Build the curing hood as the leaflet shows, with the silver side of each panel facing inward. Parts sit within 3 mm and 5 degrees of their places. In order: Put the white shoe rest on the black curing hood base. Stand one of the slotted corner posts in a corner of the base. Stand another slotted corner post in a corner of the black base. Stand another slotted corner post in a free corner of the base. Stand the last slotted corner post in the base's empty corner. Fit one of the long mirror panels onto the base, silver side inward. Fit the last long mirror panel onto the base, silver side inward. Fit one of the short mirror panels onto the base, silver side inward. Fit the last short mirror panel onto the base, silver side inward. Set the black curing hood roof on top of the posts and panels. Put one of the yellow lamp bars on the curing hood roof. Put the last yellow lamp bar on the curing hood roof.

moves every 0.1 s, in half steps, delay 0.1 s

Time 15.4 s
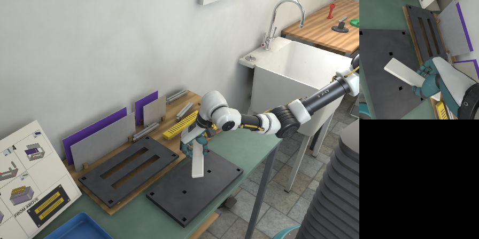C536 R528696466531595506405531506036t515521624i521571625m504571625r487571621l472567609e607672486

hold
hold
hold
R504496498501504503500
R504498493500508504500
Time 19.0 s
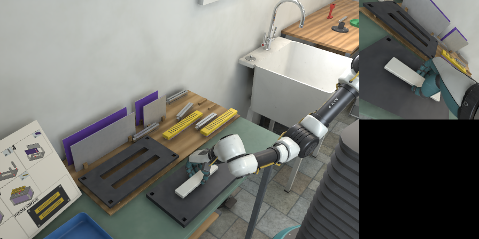C536 R529712452500600498423501564036t516521624i521571625m504571625r487571621l472567609e620679469

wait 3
Rt500507499i500496500m500498500
Rt501500500i500499500m500499500r500499500
Rt500498500i500502500m500502500r500502500l500502500
Rt500496500i500504500m500504500r500505500l500505500
Rt499493500i500509500m500509500r500510500l500514500
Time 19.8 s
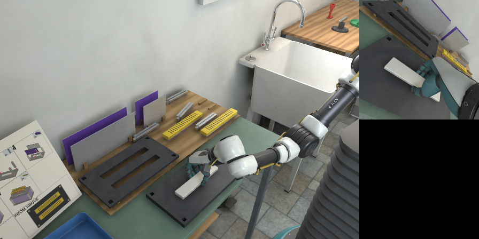C536 R529713452500600498423501564038t516519624i521572626m504572625r487571622l472568609e620679469

Rl500514500
Rt500497500i500505500l500509500
Rl500504500
hold
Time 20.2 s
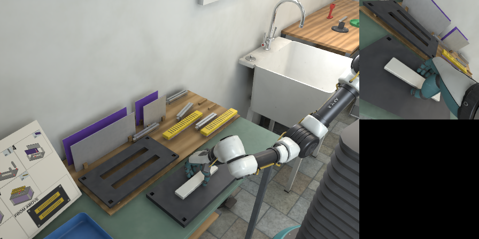C536 R529713452500600498423501564052t515513624i521580626m504580625r487580622l472581610e620679469

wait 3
R503490499
R502480501
R503466502
R503456506
